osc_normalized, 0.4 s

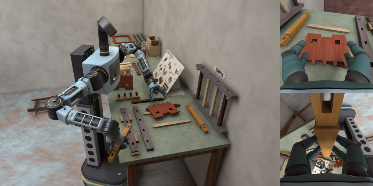R 279 -443 148, -1 44 -90, -100 2 2, 23, tips 18 -19 130, 19 20 130, -19 20 130, -19 -19 130. L 406 135 102, 54 -68 -49, -78 -63 1, 103, tips 19 60 131, 19 -60 131, -19 -60 131, -19 60 131. Base. Camera 596 -1245 1010, -20 82 -53, 97 24 0

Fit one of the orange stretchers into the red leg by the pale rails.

[0.000, 0.002, 0.001, 0.000, 0.000, 0.000, 0.85, 0.000, 0.000, 0.000, 0.000, 0.000, 0.000, 0.000, 0.000, 0.000, 0.000, 0.000, 0.000, -0.010, 0.028, -0.068, -0.019, -0.027, -0.014, -0.85, 0.000, 0.000, 0.000, 0.000, 0.000, 0.000, 0.000, 0.000, 0.000, 0.000, 0.000, 0.000, 0.000, 0.000, 0.000]
